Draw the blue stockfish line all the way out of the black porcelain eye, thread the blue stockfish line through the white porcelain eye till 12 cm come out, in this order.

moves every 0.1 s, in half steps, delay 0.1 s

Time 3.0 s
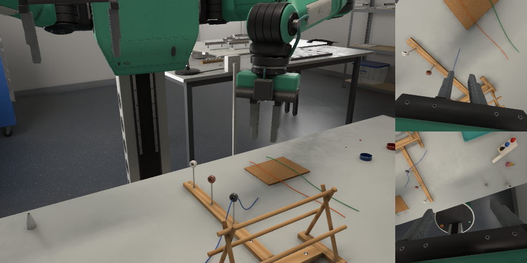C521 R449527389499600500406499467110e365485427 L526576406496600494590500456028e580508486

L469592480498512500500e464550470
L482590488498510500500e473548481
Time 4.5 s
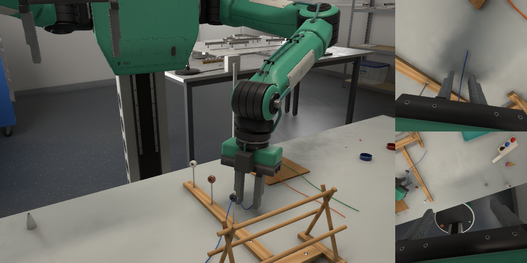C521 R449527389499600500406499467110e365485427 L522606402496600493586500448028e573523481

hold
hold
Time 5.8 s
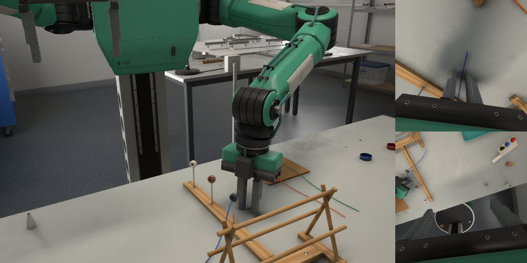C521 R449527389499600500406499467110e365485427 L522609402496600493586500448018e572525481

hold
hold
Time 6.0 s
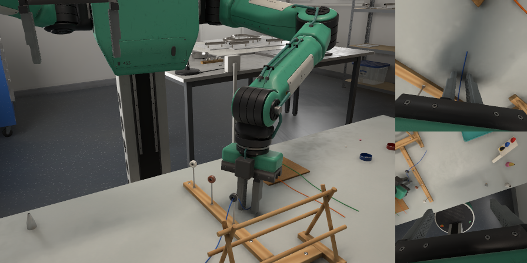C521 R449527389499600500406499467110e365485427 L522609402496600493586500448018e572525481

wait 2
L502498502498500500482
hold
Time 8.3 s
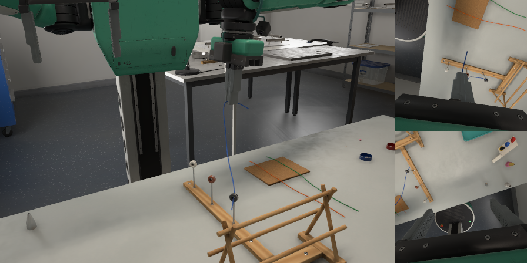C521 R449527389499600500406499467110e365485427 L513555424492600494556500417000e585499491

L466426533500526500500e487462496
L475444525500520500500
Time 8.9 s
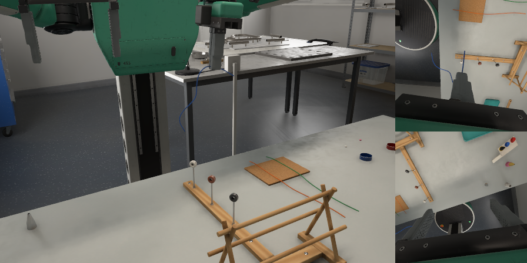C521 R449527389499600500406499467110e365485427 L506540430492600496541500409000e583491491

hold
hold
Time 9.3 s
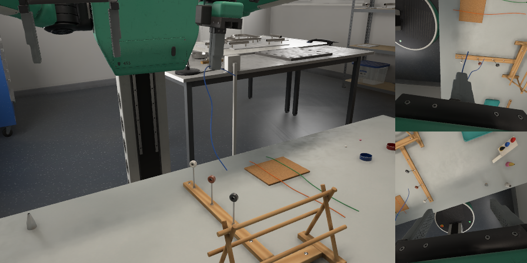C521 R449527389499600500406499467110e365485427 L506540430491600496541500409000e583491491

L498500502
hold
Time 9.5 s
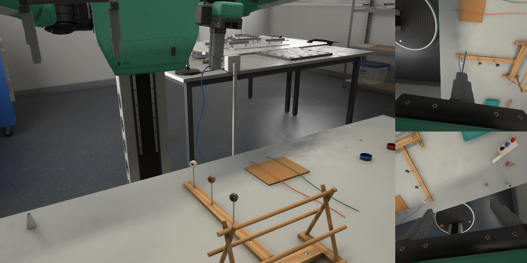C521 R449527389499600500406499467110e365485427 L506541430491600496541500409000e583491491

hold
hold
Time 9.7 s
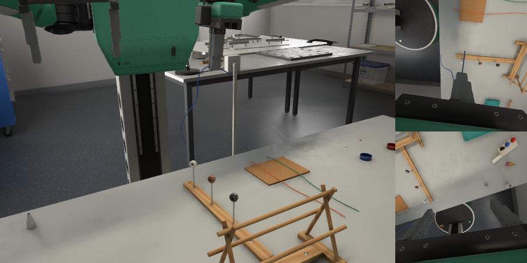C521 R449527389499600500406499467110e365485427 L506541430491600496541500409000e583491491

hold
L502502504500508498500
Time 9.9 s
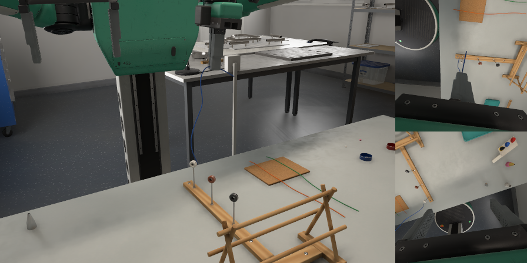C521 R449527389499600500406499467110e365485427 L506541430491600496541500409000e583491491

L503508508500518496500
L503518512499536494500
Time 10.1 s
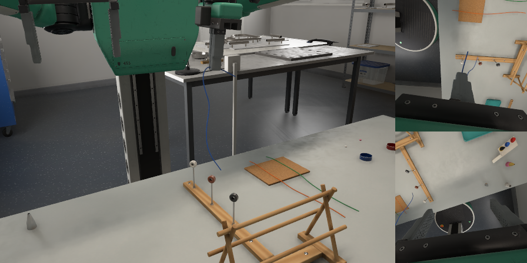C521 R449527389499600500406499467110e365485427 L506541430492600497537500407000e583491491

L504526516497550492500
L504530518497558490500
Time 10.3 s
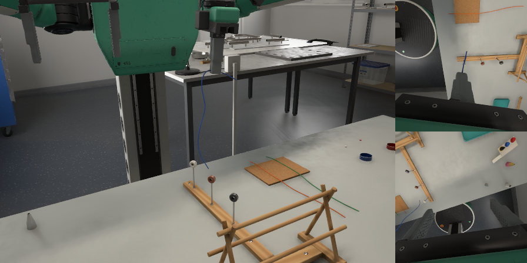C521 R449527389499600500406499467110e365485427 L507544432495600497517498402000e583493490

R500500504500500500497 L504532520497562488500e502512498
R505508507504504500500 L504532520497566488500e500508498
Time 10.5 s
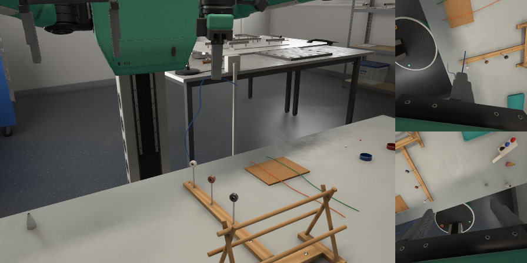C521 R449527389499600500406499467107e365485427 L507548434498600497494497400000e583494490

R513520510512510499490 L506532517497566488500e502510500
R527540519522516497500 L506534517497566488500
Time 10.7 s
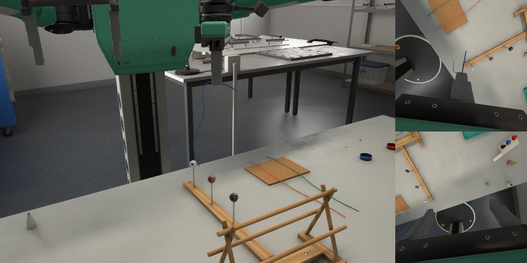C521 R450529390500600504404501470097e366486426 L508552436502600496470497405000e584495490

R540558527532524496487 L506534515497564490500
R549576534540530495500 L504538516497566490500
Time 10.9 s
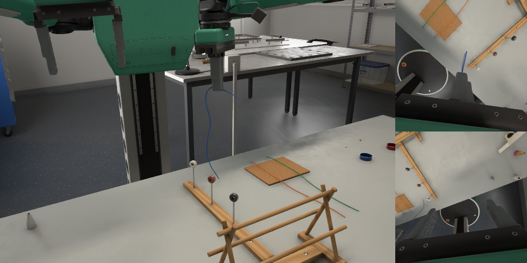C521 R453534392501599512403504476086e368488426 L508554437504600495453497412000e584496490

R553580534544534495487 L504538514495564489500
R555582535546536496500 L501542512491564489500e511516507
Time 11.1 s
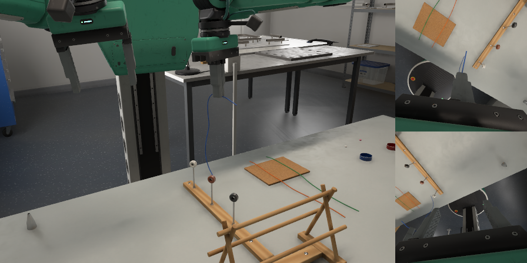C521 R459542395505596526401508489073e372493423 L509559438506600492433498426000e584498491

R555582537546536494488 L500544512485564492500e514518512
R557582537546534494500 L497548510479562497500e523526521
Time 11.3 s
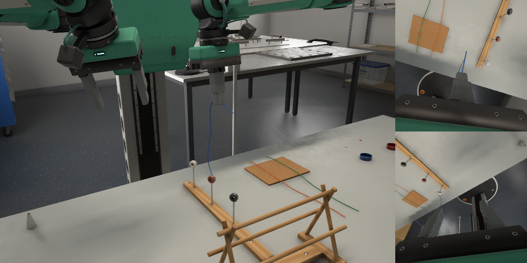C521 R464551398511590542401510504061e376500422 L509563439507599487417498444000e585500491

R557580533544534495487 L495552509478562499500
R559578533544536495500 L497556508475562497500
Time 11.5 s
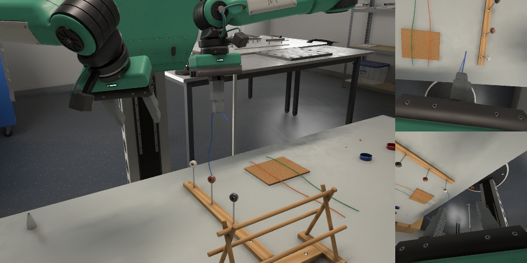C521 R472562403521580557403510522046e381512420 L508570440503597476405495470000e589504495

R556580531546536494488 L493558507473562497500
R552574530546536494500 L491554505474562499500
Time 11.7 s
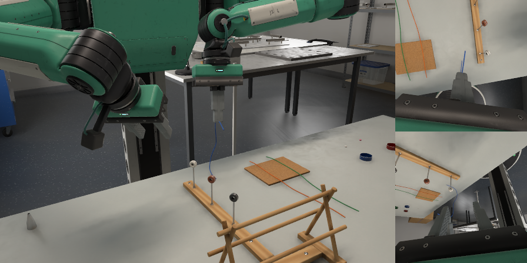C521 R477569405528572564406508533036e382516420 L508575441499595469401495487000e590506496

R548568528542532495500e520574512 L491550505476560499500
R537558524526522495500 L490542503480552499500
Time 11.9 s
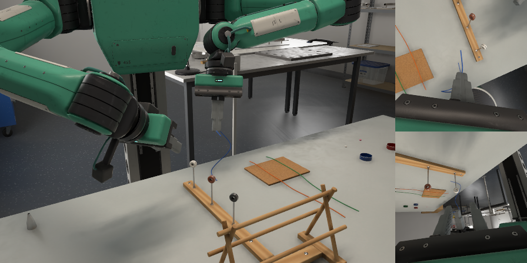C521 R482577408538560571411503545034e385526421 L507581441491592462401495511000e593510500

R527548521510510497500 L490534497484542498500e512518517
R517544522 L487532490488530500500e500514502
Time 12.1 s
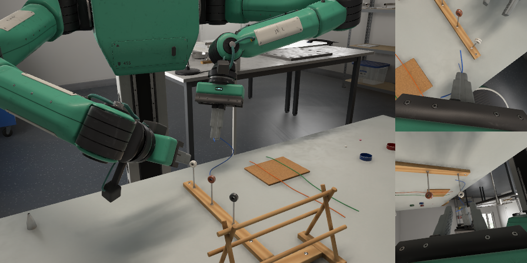C521 R486583411543554572414500551034e386532422 L506586441485589458404497529000e595514503

R513546523 L482532482490520501500
R510538519500500500500 L481526478494514501500
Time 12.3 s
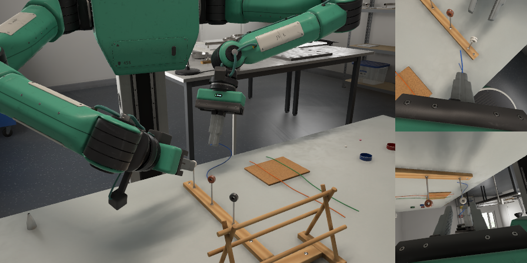C521 R488589413544553572414500552034e388536423 L504590439480587456408499540000e595516503

R508528515 L485518480496512500500
R503512510
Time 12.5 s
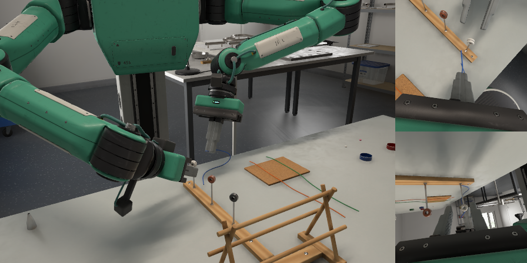C521 R489592415544553573414500552034e389538424 L503593436477587455410499544000e594517501

L496500499
hold
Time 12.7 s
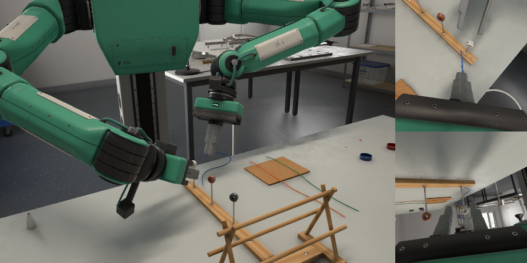C521 R489593415544553572414500552034e389538424 L502593436477586455411500545000e594518501

L498498502
hold
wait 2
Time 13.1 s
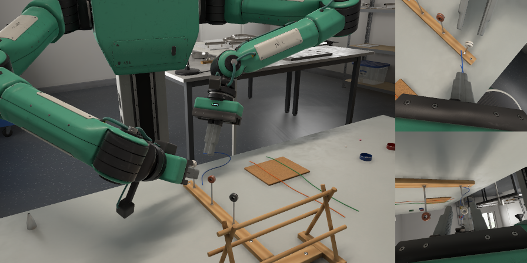C521 R489593415544553572414500552034e389538424 L502593436477586455411499545000e594518501

R498496502
hold
hold
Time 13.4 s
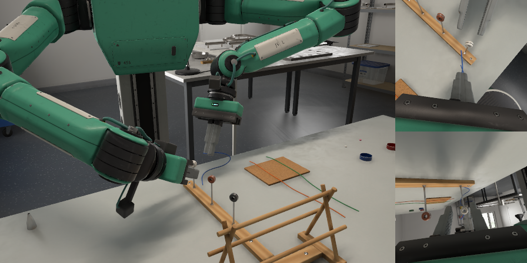C521 R489593415544553572414500552034e389538424 L502593436477586455411499545000e594518501

hold
L498500500504506498500
R498498502 L498502500507512495500
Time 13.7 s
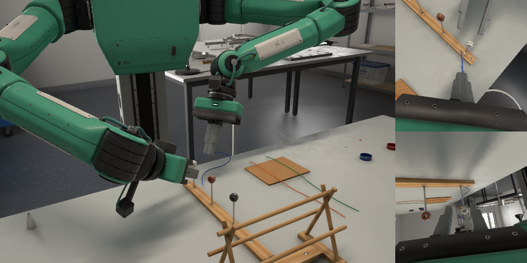C521 R489593415544553572414500552034e389538424 L502593436477586455411499545000e594518501

L498504500513516494500
L496506499519522494500
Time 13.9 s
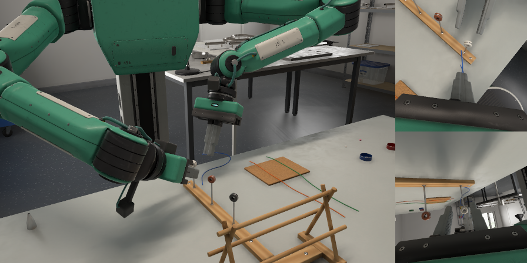C521 R489593415544553572414500552034e389538424 L502593436477588459413500549000e593516500

L496504499521526491500
L496504499519524492500
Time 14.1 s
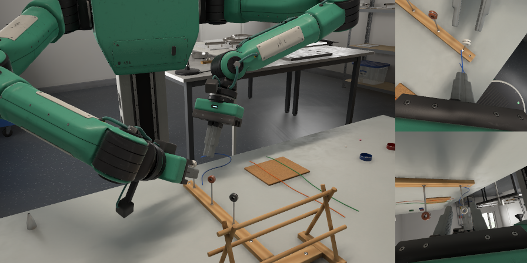C521 R489593415544553572414500552034e389538424 L502594435476592469418498557000e590511496

L496502500515518494500
L498502502512514497500
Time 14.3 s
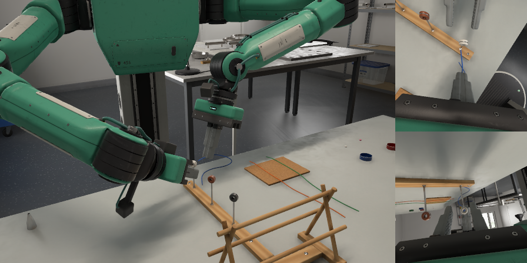C521 R489593415544553572414500552034e389538424 L502595435476594475422496562000e589510494

L498500502508508497500
hold
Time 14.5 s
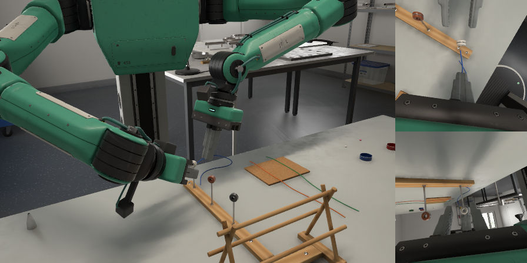C521 R489593415544553572414500552034e389538424 L501595435476595482426494567000e587510492

L500498502500500500500
L500498502
